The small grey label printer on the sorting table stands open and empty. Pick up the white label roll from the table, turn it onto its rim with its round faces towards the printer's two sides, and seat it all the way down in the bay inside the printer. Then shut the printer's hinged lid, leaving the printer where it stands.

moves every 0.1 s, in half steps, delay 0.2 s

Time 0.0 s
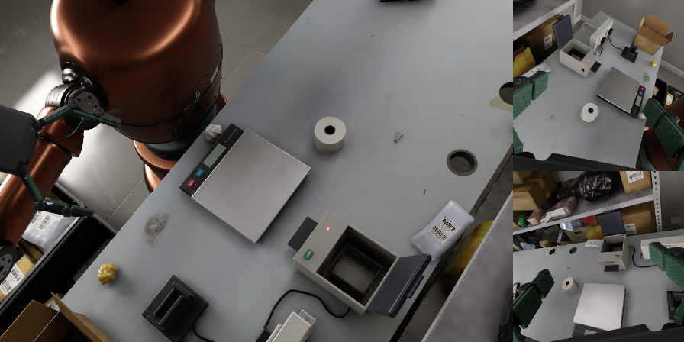C566 R416659320588544484474518405138e332705295 L535659413469558425406494534138e522679519

hold
R497494501 L497492501
R497480503e489480506 L497478503e507496490
R494460504e480462511 L494458504e507486484
R494442504498500499500e473442517 L494440504498500499500e509474475
R494432504e470432518 L496430505e508462471
R499432502e472432518 L499434502e505456474
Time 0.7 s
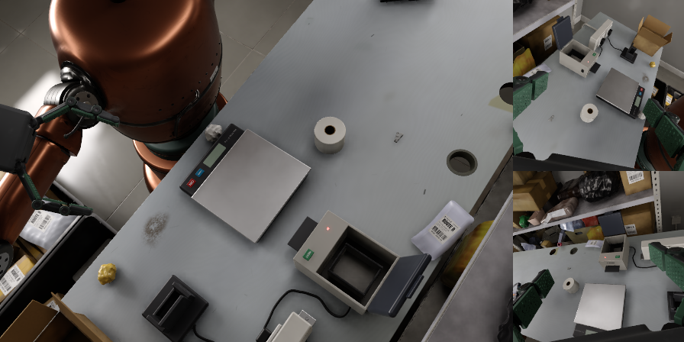C566 R416655321588544484474519405138e330700296 L534655413469558425406494534138e523677517

R500434500e473434517 L501436498e502452477
R500438500e476438515 L501440498e500448480
R501440498e476438515 L501442498e499448482
R503448497e479444513 L503450497e498452486
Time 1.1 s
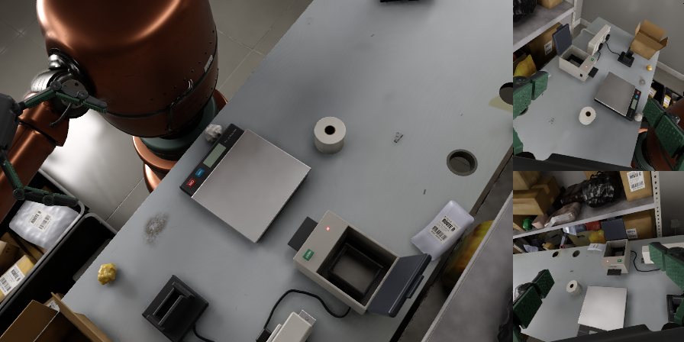C566 R416645321588544484474518405138e325688299 L534645414469557424406494534138e524670513

R506464496502500501500e483458510 L503464497502500501500e499464488
Re489478506 L503482497e500480489
Le501492494
hold
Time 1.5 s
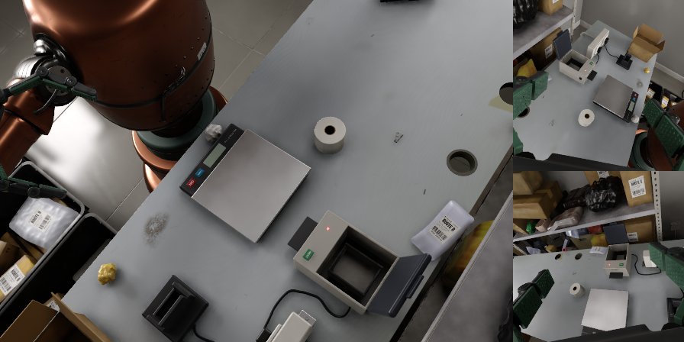C566 R416637321588544484474518405138e322681301 L535637413469558424406494534138e523664511

hold
L499496502
hold
hold
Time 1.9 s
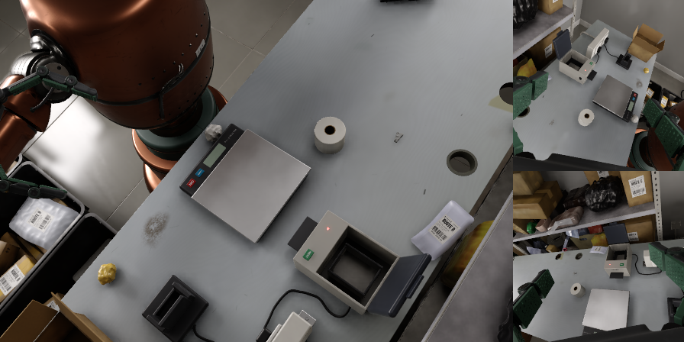C566 R416637320588545484474519405138e322681301 L535637413469558425406494534138e523664510

hold
R503500499
R509504495502500501500
R517512490504502500500e508506497
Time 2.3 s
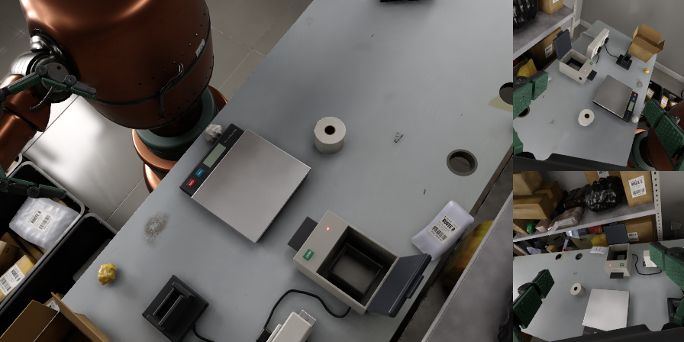C566 R416637320588544484474519405138e322681301 L535637413469558425406494534138e523664510

R528520486506502501500e514514493
R539528482508502501500e525520489
R550534481510502502500e527520488
R562542479512502503500e537522486
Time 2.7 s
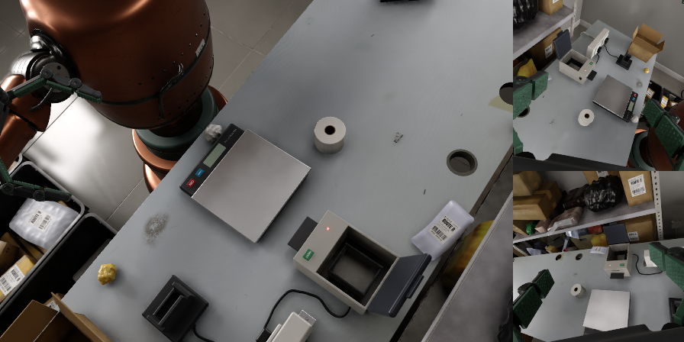C566 R419639319588545485473521406138e324682300 L535637413469558425406494534138e523664510

R572552480514502504500e542528484
R585560481515502505500e549530482
R594570485515502505500e556532483
R604578493515500506500e565532483
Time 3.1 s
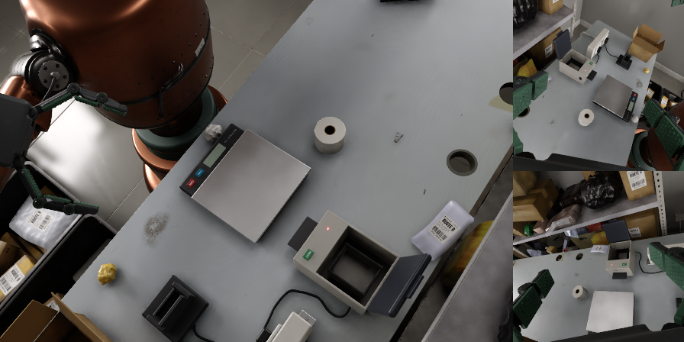C566 R429646315587548487472526408138e330686298 L535637413469558425406494534138e523664510

R610588503514500508500e571532483
R619596513511498509500e579532485
R626602527511496509500
R628608541509494510500
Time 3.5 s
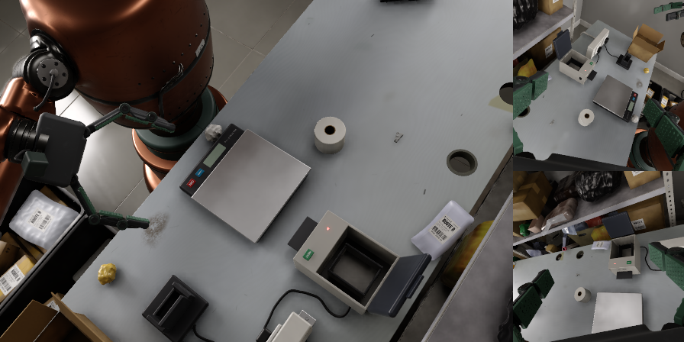C566 R446658314585552491470533410138e340690295 L535637413469558425406494534138e523664510

R630616557506494511500e594526491
R629620570503492512500e595520494
R624624585501490512500e599518498
R617626597499486513500e601514503
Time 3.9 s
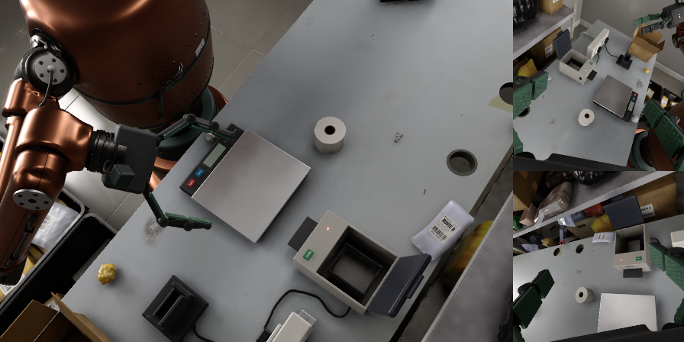C566 R466675319581558495470535411138e355694293 L535637413469558425406494534138e523664510

R607630609494484513500e604510507
R597632617493482512500e602504512
R584632622490482513500e601500514
R571630626488480512500e599496518
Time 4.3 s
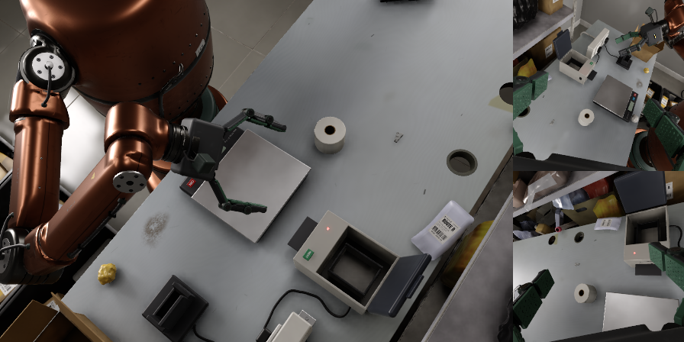C566 R485696334577564500473532409138e372696294 L535637413469558425406494534138e523664510

R557628624484478511500e596492520
R543626620483478510500e591488523
R533620613483478508500e585486525
R521616606483478508500e580484527
